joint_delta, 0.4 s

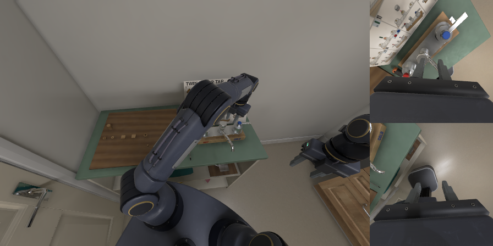R joints 20 0 22 109 -21 73 22, 358 -272 1130, 0 1 -100, -23 -97 -1, 53. L joints -41 58 -34 62 10 72 -3, 564 0 1040, 0 0 -100, -33 -94 0, 31. Torso joints 577. Base. Head 25 52. Camera 41 31 1584, 56 27 -78, 43 -90 0

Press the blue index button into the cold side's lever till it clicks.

R500501500500499499500500 L447348445699466454536500 B500500500
